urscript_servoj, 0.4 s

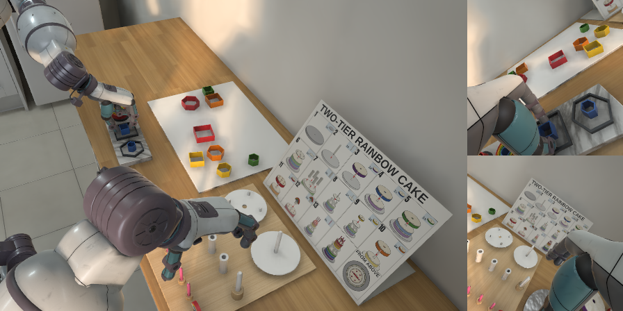R joints 131 100 -59 114 -85 87 -165, 518 -584 1127, 0 0 -100, 100 0 0, 119, tips 21 -14 152, 30 130 154, 6 130 155. L joints 146 47 -105 139 59 -78 92, 588 66 905, 3 -1 -100, -99 10 -3, 13, tips 21 -34 153, 24 -80 155, 9 -55 79. Torso joints 281. Base. Camera 339 -887 1711, 42 58 -70, 84 -54 6
servoj([2.2845, 1.7468, -1.0253, 1.9920, -1.4899, 1.5229, -2.8722]) # right
rq_move(0) # right
set_thumb([0.021, -0.014, 0.152]) # right
set_index([0.030, 0.130, 0.154]) # right
set_middle([0.006, 0.130, 0.155]) # right
servoj([2.5450, 0.8132, -1.8354, 2.4337, 1.0258, -1.3656, 1.6139]) # left
rq_move(228) # left
set_thumb([0.021, -0.034, 0.153]) # left
set_index([0.024, -0.080, 0.155]) # left
set_middle([0.009, -0.055, 0.079]) # left
set_torso([0.281])
set_base([0.000, 0.000, 0.0000])

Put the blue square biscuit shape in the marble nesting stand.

servoj([2.5521, 0.8145, -1.8264, 2.4331, 1.0399, -1.3691, 1.6080]) # left
rq_move(196) # left
set_thumb([0.021, -0.022, 0.153]) # left
set_index([0.022, -0.090, 0.154]) # left
set_middle([0.009, -0.054, 0.087]) # left
